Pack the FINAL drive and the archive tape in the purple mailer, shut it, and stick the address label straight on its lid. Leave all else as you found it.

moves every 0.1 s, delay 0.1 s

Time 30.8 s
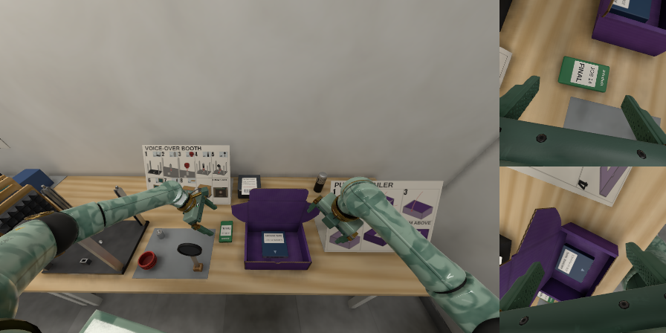C541 R561628328491597522545523414110e601593256 L460660348556583502504500400110e395582291

R514484503491526511500
R511486504491526512500
R509487505492526512500e504492505
R506488505492527512500
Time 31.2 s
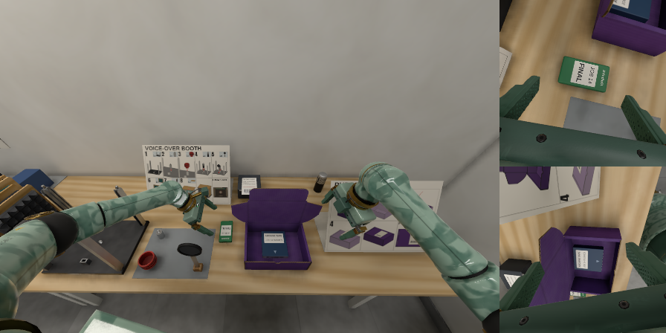C541 R566622330482597515510517402110e604589258 L460660348556583502504500400110e395582291

R503489506492526512500
R502491506493524511500
R502492505493521510500
R501494503495515507500
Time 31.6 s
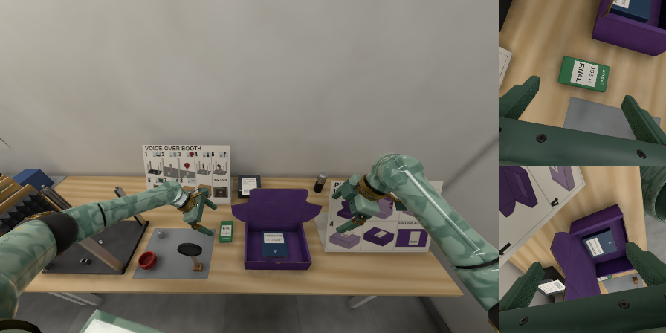C541 R567618332472595513473505404110e605586259 L460660348556583502504500400110e395582291

R501496502497509504500
R500499501499504501500
hold
hold
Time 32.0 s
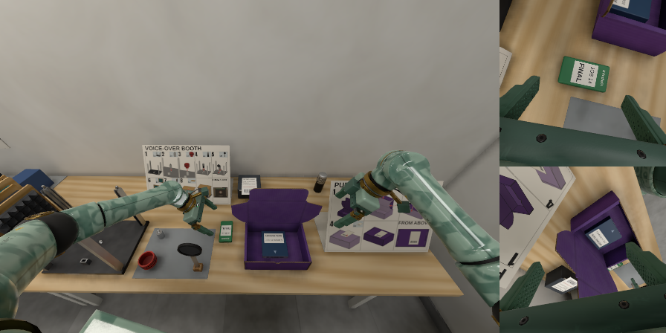C541 R567617333468594513461499408110e606585260 L460660348556583502504500400110e395582291

hold
L506507499
L513516498
L520525498
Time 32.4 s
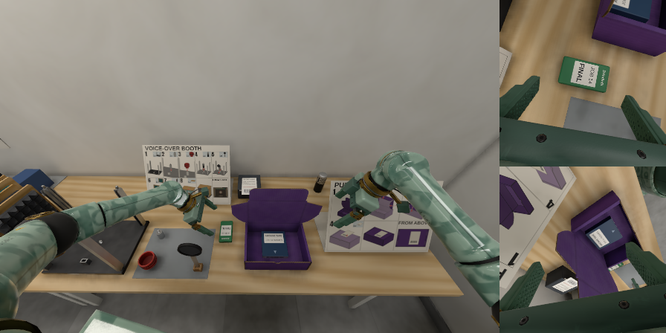C541 R567617333468594513461500408110e606585260 L461662347556583502504500400110e397584292

L523529498e526515506
L522528498
L519524499
L513519500
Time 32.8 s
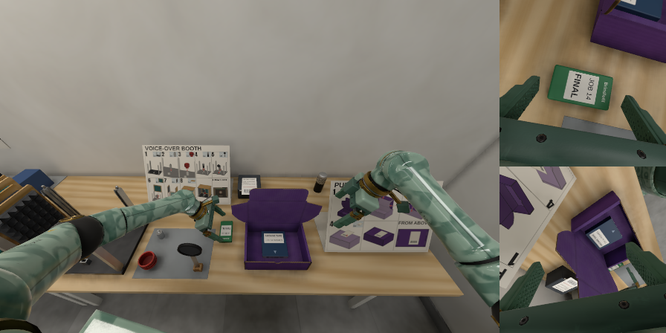C541 R567617333469594513462500408110e606585260 L470674347556583502504500400110e408591294

R500499499 L509514500
L506510500
L505507499
L503504500500501500500
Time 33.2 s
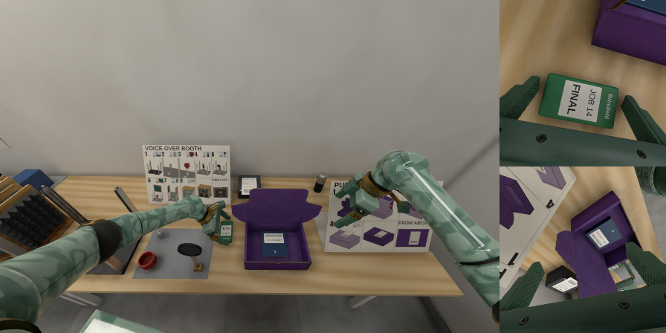C541 R567617333468594513462500408110e606585260 L474680347556583502504500400110e414594294

hold
hold
L500499499
hold
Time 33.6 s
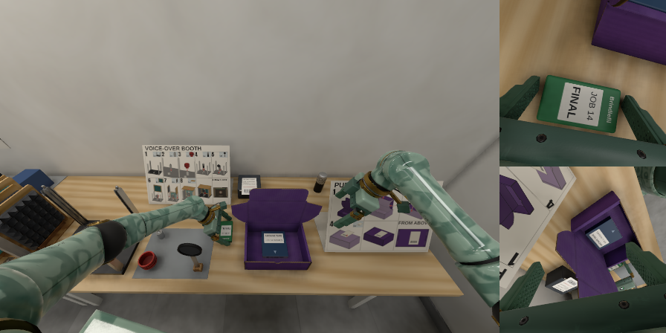C541 R567617333468594513462500408110e606585260 L474680347556583501503500400110e415594294

hold
L500500500500500500460
L500500500500500500460
L500500500500500500460
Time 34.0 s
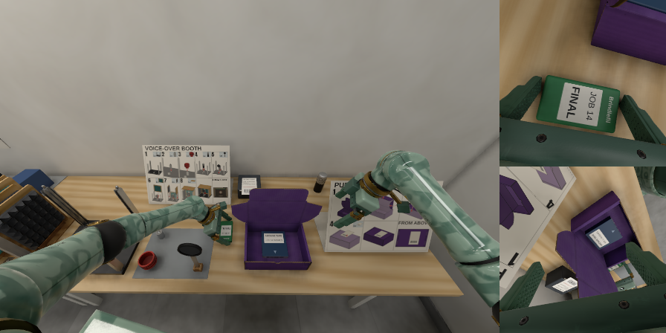C541 R567617333468594513462500408110e606585260 L474680347556583502503500400097e415594294

L500500500500500500490
L500500500500500500490
L500500499500500500490
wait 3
R500500500500500500471 L498489500
L497477500500499500500
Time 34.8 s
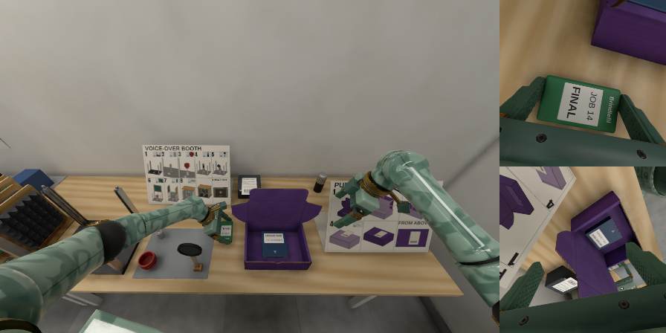C541 R567617333468594513462500408108e606585260 L474680347556583501503500400097e413593294

L494463501500496501500
L491454499500493501500
L489448498500488500500
R500499499 L488447497499485500500
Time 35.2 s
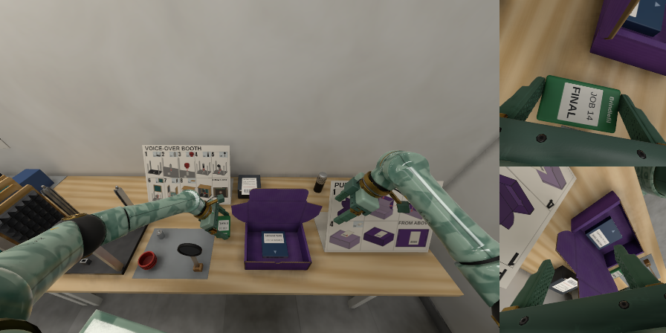C541 R567617333468594513462500408081e606585260 L471665347554584506511500401097e398584293

L490449496499483500500
L493453495500482500500
L500461493500481500500
L506471491500482500500
